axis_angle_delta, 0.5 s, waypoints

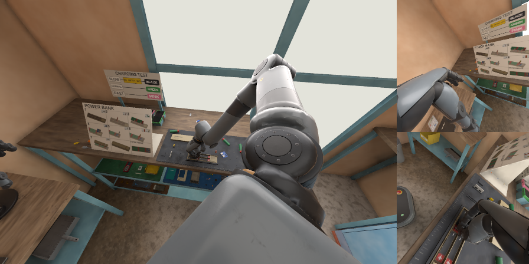R 406 -342 887, -29 -21 -93, 75 55 -36, 0, tips 16 43 122, 24 51 124, 6 49 123, -13 42 59. L 536 177 1289, 0 0 -100, -100 0 0, 96, tips 17 13 122, 29 -106 123, 6 -107 125, -18 -107 121. Base. Head -44 49. Camera 103 -52 1580, 47 -46 -75, -70 -72 0

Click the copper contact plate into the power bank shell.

right position: -0.2 -0.8 2.5; rotation: 0.56 0.83 -0.02 0.3; gripper: 2.0; thumb: 0.0 -1.8 0.1; index: 0.2 1.8 0.2; middle: 0.0 1.7 0.2; ring: 0.0 -0.1 0.7
left position: 0.2 -0.2 -0.1; rotation: 0.78 0.62 -0.07 0.1
base: 0.0 0.0 0.0
